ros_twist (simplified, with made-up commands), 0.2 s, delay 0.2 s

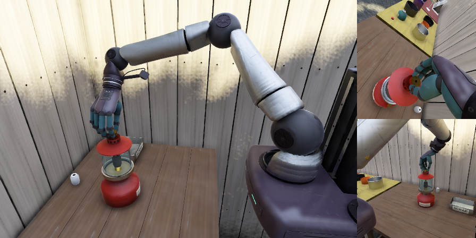R 575 -104 1096, 1 0 -100, 9 100 0, 21, tips 16 31 123, 22 66 125, 3 67 125, -13 62 121, -28 63 109. Base. Camera 312 483 1457, 8 -88 -46, -100 -9 1

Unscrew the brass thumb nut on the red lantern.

twist: {linear: {x: -0.002, y: 0.002, z: 0.001}, angular: {x: -0.03, y: -0.01, z: 0.14}}
gripper: {position: 0.006}
thumb: {thumb_x: 0.000, thumb_y: 0.000, thumb_z: 0.000}
index: {index_x: 0.000, index_y: 0.000, index_z: 0.000}
middle: {middle_x: 0.000, middle_y: 0.000, middle_z: 0.000}
ring: {ring_x: 0.000, ring_y: 0.000, ring_z: 0.000}
little: {little_x: 0.000, little_y: 0.000, little_z: 0.000}
cmd_vel: {linear: {x: 0.000, y: 0.000}, angular: {z: 0.00}}
